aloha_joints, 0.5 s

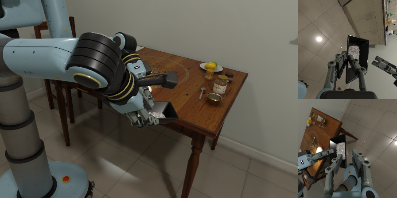R joints 52 -12 48 32 -88 160, 639 24 269, 8 65 -76, 54 -67 -52, 30. L joints 11 -5 102 16 -66 45, 580 139 214, 70 -32 -63, 41 -54 73, 4. Torso joints 548. Camera 843 -345 559, -42 75 -50, 85 52 7
[0.186, -0.094, 1.778, 0.279, -1.145, 0.790, 0.04, 0.914, -0.202, 0.835, 0.559, -1.533, 2.790, 0.29, 0.548]

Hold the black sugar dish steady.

[0.184, -0.090, 1.779, 0.284, -1.143, 0.790, 0.00, 0.908, -0.215, 0.816, 0.547, -1.502, 2.791, 0.29, 0.548]
